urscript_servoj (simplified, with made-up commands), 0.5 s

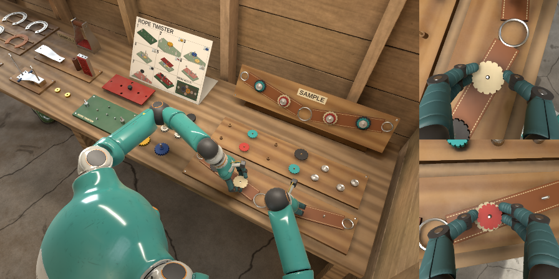R joints 89 75 -50 116 -114 80 -48, 582 -218 893, 51 6 -86, 33 -94 13, 35, tips 0 -27 145, 12 23 146, -12 27 147. L joints 101 44 -58 116 -116 82 -53, 501 -39 893, 37 -35 -86, -79 -61 -9, 43, tips 0 31 145, 12 -25 146, -12 -34 147. Torso joints 373. Base. Camera 72 -467 1949, 34 50 -80, 80 -60 -3
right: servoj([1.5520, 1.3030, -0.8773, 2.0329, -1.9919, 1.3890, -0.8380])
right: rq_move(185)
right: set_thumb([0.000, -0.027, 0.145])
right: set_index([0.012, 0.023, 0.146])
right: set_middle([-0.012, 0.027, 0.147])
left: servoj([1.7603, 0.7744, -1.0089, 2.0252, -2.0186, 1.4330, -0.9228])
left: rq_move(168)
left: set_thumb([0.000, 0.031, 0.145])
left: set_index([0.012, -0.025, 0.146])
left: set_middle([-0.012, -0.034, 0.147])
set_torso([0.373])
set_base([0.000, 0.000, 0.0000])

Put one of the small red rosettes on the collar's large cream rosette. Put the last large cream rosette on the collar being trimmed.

right: servoj([1.5449, 1.2998, -0.8812, 2.0332, -2.0006, 1.3833, -0.8352])
right: rq_move(154)
right: set_thumb([0.000, -0.035, 0.146])
right: set_index([0.012, 0.033, 0.147])
right: set_middle([-0.012, 0.035, 0.147])
left: servoj([1.7538, 0.7730, -1.0138, 2.0256, -2.0263, 1.4285, -0.9222])
left: rq_move(133)
left: set_thumb([0.000, 0.041, 0.145])
left: set_index([0.012, -0.039, 0.147])
left: set_middle([-0.012, -0.043, 0.147])
